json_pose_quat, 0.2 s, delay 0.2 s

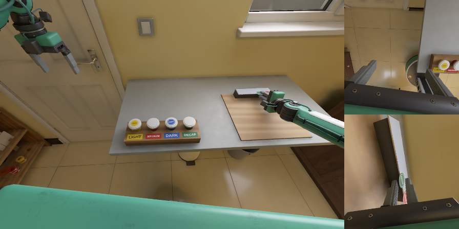R 774 -464 60, 93 13 -34, 33 6 94, 17. L 545 464 310, 0 0 -100, 0 -100 0, 110. Base. Camera 133 7 581, 65 6 -76, 9 -100 0
{"right": {"position": [0.774, -0.464, 0.060], "rotation": [0.380, 0.533, 0.620, 0.433], "gripper": 0.017}, "left": {"position": [0.545, 0.464, 0.310], "rotation": [0.000, 1.000, 0.000, -0.001], "gripper": 0.110}, "base": [0.000, 0.000, 0.000]}

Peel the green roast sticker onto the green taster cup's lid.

{"right": {"position": [0.775, -0.464, 0.059], "rotation": [0.380, 0.533, 0.619, 0.433], "gripper": 0.000}, "left": {"position": [0.544, 0.464, 0.311]}}
